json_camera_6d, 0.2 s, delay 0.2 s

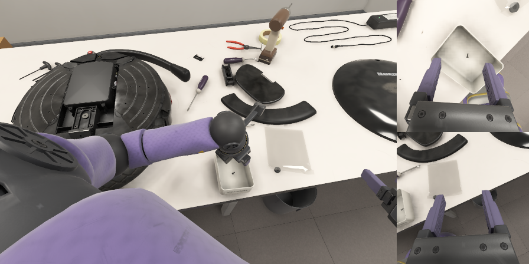R 344 87 366, 15 -41 90, 98 15 -10, 50. L 97 54 518, 26 33 91, 66 63 -41, 58. Camera 570, 0 -55 -84
{"right": {"position": [0.344, 0.087, 0.366], "rotation": [0.094, -0.899, -0.429, 0.984, 0.149, -0.097], "gripper": 0.050}, "left": {"position": [0.097, 0.054, 0.518], "rotation": [0.710, -0.702, 0.053, 0.656, 0.633, -0.412], "gripper": 0.058}}

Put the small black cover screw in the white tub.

{"right": {"position": [0.343, 0.086, 0.366], "rotation": [0.094, -0.899, -0.428, 0.984, 0.149, -0.098], "gripper": 0.050}, "left": {"position": [0.089, -0.003, 0.510], "rotation": [0.613, -0.764, -0.202, 0.656, 0.634, -0.410], "gripper": 0.068}}
